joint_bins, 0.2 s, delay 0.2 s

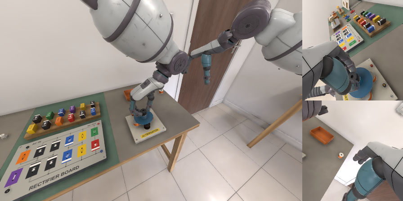R joints 121 85 -64 123 84 -76 29, 627 -404 209, 0 0 -100, 98 18 0, 119, tips 21 -14 152, 30 130 154, 6 130 154. L joints 167 -8 -127 99 129 -88 172, 593 -113 97, 1 0 -100, 7 -100 0, 23, tips 21 -34 154, 30 -78 154, 6 -77 153. Torso joints 291. Base. Head -20 39. Camera 255 -31 432, 73 -27 -63, -35 -94 0

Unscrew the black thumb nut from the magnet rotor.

128 128 128 128 128 127 128 255 128 128 128 128 128 128 128 128 128 107 150 157 154 63 113 93 59 128 130 128 128 126 128 128 126 128 127 128 128 128 128 128
